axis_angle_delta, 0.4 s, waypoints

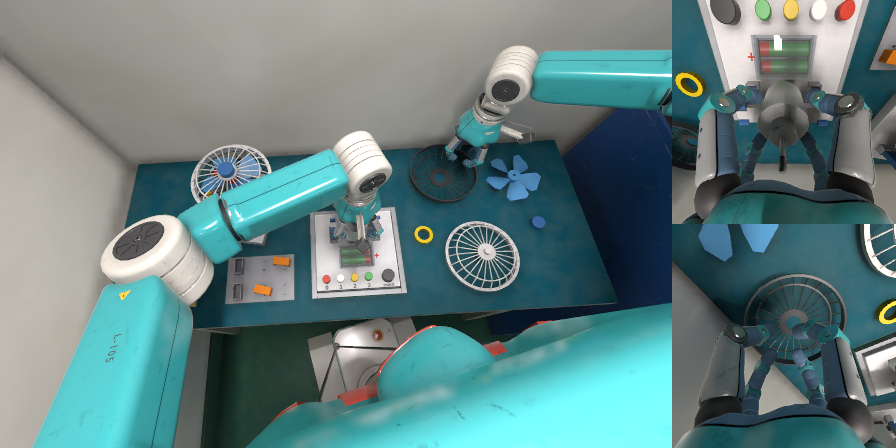R 485 -295 96, -1 1 -100, 0 100 1, 30, tips 0 -22 123, 21 0 123, 0 21 123, -21 0 123. L 395 -7 104, 0 0 -100, -53 85 0, 65, tips 0 39 123, 39 0 123, 0 -39 123, -38 0 123. Base. Camera 168 91 694, 37 -9 -93, -29 -96 -2

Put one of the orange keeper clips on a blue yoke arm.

right gripper: 3.0; thumb: 0.0 0.0 0.0; index: 0.0 0.0 0.0; middle: 0.0 0.0 0.0; ring: 0.0 0.0 0.0
left position: 0.1 0.6 5.3; rotation: -0.08 -0.04 -1.00 0.7; gripper: 5.3; thumb: 0.0 -0.8 0.0; index: -0.9 0.0 0.1; middle: 0.0 0.7 0.1; ring: 0.7 0.0 0.1
base: 0.0 0.0 0.0
